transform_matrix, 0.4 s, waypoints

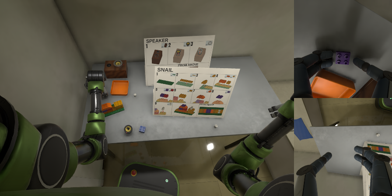R 474 -492 1013, 24 -11 -97, -31 93 -18, 56, tips 0 -37 146, 12 36 147, -12 36 146. L 561 407 761, 0 0 -100, 82 57 0, 44, tips 0 31 129, 12 -30 130, -12 -30 130. Base. Head 12 59. Camera 99 13 1560, 50 11 -86, 21 -98 0
right matrix: -0.920 -0.309 0.239 0.474 -0.342 0.934 -0.107 -0.492 -0.190 -0.180 -0.965 1.013; gripper: 0.056; thumb: 0.000 -0.037 0.146; index: 0.012 0.036 0.147; middle: -0.012 0.036 0.146
left matrix: -0.571 0.821 0.003 0.561 0.821 0.571 0.002 0.407 0.000 0.004 -1.000 0.761; gripper: 0.044; thumb: 0.000 0.031 0.129; index: 0.012 -0.030 0.130; middle: -0.012 -0.030 0.130
base: 0.000 0.000 0.000
head: 0.208 1.030

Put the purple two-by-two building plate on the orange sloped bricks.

right matrix: -0.920 -0.310 0.239 0.474 -0.342 0.934 -0.107 -0.492 -0.190 -0.180 -0.965 1.013
left matrix: -0.575 0.818 0.000 0.561 0.818 0.575 0.001 0.407 0.001 0.001 -1.000 0.759; gripper: 0.034; thumb: 0.000 0.026 0.129; index: 0.012 -0.025 0.130; middle: -0.012 -0.025 0.130
head: 0.207 1.030
